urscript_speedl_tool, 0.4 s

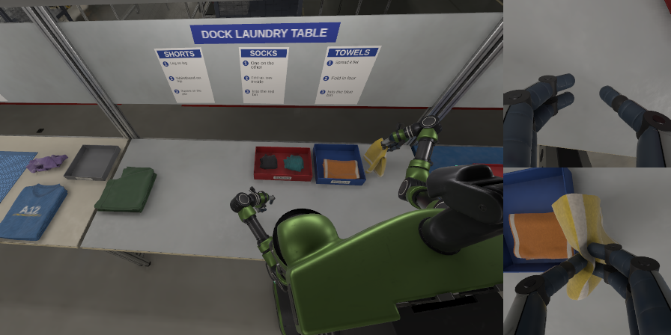R 692 1008 777, -13 98 15, 99 14 -8, 0, tips 0 -7 144, 12 9 146, -12 7 145. L 28 1110 496, 30 94 17, 83 -34 45, 28, tips 0 23 145, 12 -22 146, -12 -22 146. Base. Camera 1248, -4 83 55, 100 5 0

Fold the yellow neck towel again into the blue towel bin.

speedl(in_tool([0.000, 0.000, 0.000, 0.00, 0.00, 0.00]), a=5) # right
rq_move(255) # right
set_thumb([0.000, 0.000, 0.000]) # right
set_index([0.000, 0.000, 0.000]) # right
set_middle([0.000, 0.000, 0.000]) # right
speedl(in_tool([0.000, 0.000, 0.000, 0.00, 0.00, 0.00]), a=5) # left
rq_move(199) # left
set_thumb([0.000, 0.000, 0.000]) # left
set_index([0.000, 0.000, 0.000]) # left
set_middle([0.000, 0.000, 0.000]) # left
set_base([0.000, 0.000, 0.000])
